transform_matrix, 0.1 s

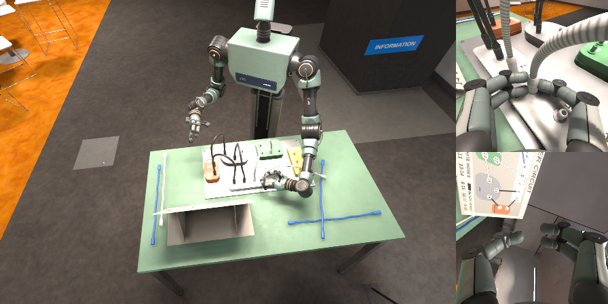R 531 -162 285, 90 44 -1, -17 36 92, 23, tips 0 -20 129, 12 19 131, -12 20 131. L 454 194 56, -17 -90 -41, -98 20 -3, 11, tips 0 16 129, 12 -12 129, -12 -12 130. Base. Camera 1161 375 1188, -54 -30 -78, -44 90 -4
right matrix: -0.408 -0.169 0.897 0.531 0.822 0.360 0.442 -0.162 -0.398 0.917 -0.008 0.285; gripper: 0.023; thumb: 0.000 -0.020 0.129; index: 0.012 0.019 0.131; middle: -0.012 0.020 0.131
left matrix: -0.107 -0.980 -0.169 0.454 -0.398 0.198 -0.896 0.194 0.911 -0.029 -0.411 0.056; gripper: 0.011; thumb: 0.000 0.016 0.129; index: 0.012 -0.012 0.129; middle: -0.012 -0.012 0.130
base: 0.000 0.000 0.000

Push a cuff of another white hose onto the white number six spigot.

right matrix: -0.409 -0.167 0.897 0.533 0.821 0.361 0.442 -0.162 -0.398 0.917 -0.010 0.284
left matrix: -0.098 -0.981 -0.170 0.454 -0.402 0.195 -0.895 0.194 0.910 -0.020 -0.413 0.053; gripper: 0.000; thumb: 0.000 0.001 0.120; index: 0.012 -0.002 0.124; middle: -0.012 0.001 0.123
